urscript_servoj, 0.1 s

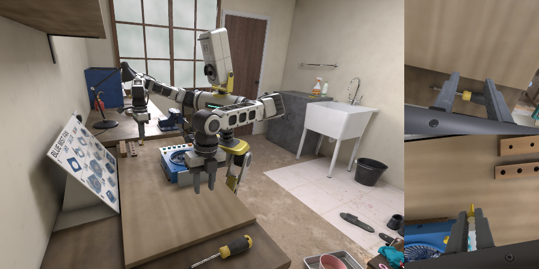R joints 119 45 -112 102 -70 86 75, 441 -205 160, 0 0 -100, -39 -92 0, 11. L joints 111 29 -118 55 -65 86 80, 582 266 151, 1 0 -100, -86 50 0, 37. Torso joints 369. Base. Camera 990 535 514, -77 -53 -36, -58 82 3
servoj([2.0824, 0.7834, -1.9601, 1.7759, -1.2271, 1.4929, 1.3122]) # right
rq_move(229) # right
servoj([1.9327, 0.5032, -2.0649, 0.9529, -1.1349, 1.5064, 1.4013]) # left
rq_move(170) # left
set_torso([0.369])
set_base([0.000, 0.000, 0.0000])

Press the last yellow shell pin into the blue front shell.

servoj([2.0533, 0.6241, -1.9272, 1.7145, -1.1952, 1.4610, 1.4040]) # right
rq_move(254) # right
servoj([1.9308, 0.5045, -2.0653, 0.9551, -1.1354, 1.5033, 1.4020]) # left
set_torso([0.370])
set_base([0.000, 0.000, 0.0001])
